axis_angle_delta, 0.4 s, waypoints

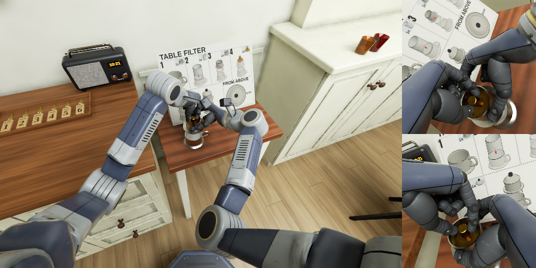R 577 22 122, -3 82 -57, 100 4 0, 52, tips 15 13 124, 24 79 125, 6 80 125, -10 43 56, -22 42 51. L 577 26 143, 0 0 -100, -91 42 0, 0, tips 4 -36 124, 27 -56 125, 7 -45 69, -10 -41 63, -22 -40 56. Base. Camera 110 0 631, 62 -1 -78, -1 -100 0

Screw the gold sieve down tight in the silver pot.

right position: 0.0 0.1 0.0; gripper: 3.7; thumb: 0.4 3.8 -1.0; index: -0.2 -2.0 -0.4; middle: -0.1 -2.0 -0.6; ring: 0.0 0.0 0.0; little: 0.0 0.0 0.0
left position: 0.0 0.0 0.0; rotation: -0.44 0.89 0.13 0.3; gripper: 1.1; thumb: 0.9 0.8 0.0; index: -0.9 -0.8 0.0; middle: 0.0 0.0 -0.2; ring: 0.0 0.0 0.0; little: 0.0 0.0 0.0
base: 0.0 0.0 0.0
